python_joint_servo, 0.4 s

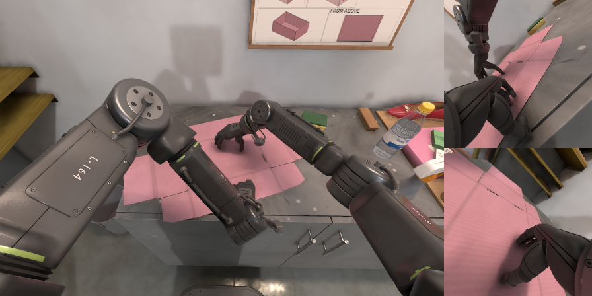R joints 57 15 -62 58 83 -61 -54, 582 -16 814, 2 2 -100, 15 99 2, 67, tips 12 0 104, 17 75 106, 4 82 106, -10 81 102, -24 81 89. L joints 89 -7 -134 111 31 -80 138, 390 -66 802, 16 -2 -99, -98 8 -16, 25, tips 14 -14 90, 13 -66 91, 5 -36 63, -8 -33 56, -18 -33 50. Torso joints 717. Base. Head 2 51. Camera 122 0 1382, 63 2 -78, 3 -100 0
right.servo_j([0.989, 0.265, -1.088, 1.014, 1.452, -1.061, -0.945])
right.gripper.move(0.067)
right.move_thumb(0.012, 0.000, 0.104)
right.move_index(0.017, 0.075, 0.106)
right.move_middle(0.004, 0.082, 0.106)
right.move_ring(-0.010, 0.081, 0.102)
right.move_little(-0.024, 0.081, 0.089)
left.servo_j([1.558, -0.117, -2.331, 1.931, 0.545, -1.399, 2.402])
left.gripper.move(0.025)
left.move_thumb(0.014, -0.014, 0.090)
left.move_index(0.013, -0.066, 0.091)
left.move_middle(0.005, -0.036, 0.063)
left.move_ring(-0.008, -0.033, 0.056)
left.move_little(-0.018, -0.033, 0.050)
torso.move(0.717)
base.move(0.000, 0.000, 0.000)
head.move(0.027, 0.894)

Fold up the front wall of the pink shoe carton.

right.servo_j([0.988, 0.233, -1.104, 0.946, 1.444, -1.062, -0.967])
right.gripper.move(0.050)
right.move_thumb(0.012, 0.009, 0.105)
right.move_index(0.018, 0.079, 0.106)
right.move_middle(0.002, 0.083, 0.108)
right.move_little(-0.024, 0.082, 0.090)
left.servo_j([1.544, -0.072, -2.311, 1.913, 0.529, -1.379, 2.345])
left.gripper.move(0.026)
left.move_thumb(0.013, -0.013, 0.091)
left.move_index(0.013, -0.065, 0.091)
left.move_middle(0.005, -0.036, 0.062)
left.move_ring(-0.009, -0.033, 0.056)
torso.move(0.716)
base.move(0.000, 0.000, -0.001)
head.move(0.028, 0.893)
